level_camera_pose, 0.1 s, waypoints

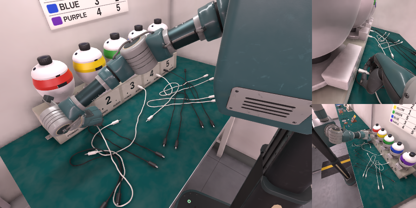R -291 505 522, -24 90 37, 70 -11 71, 0, tips 16 37 105, 18 56 109, 7 45 63, -10 44 56, -22 42 51. Base. Camera 538, -2 62 78, 100 3 0
R427626380476590537570489571000t500500500i500500500m500500500r500500500l500500500 B500500500

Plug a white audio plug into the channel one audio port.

R426626382476590537570490571000t505522485i506476481r500500499l501500500
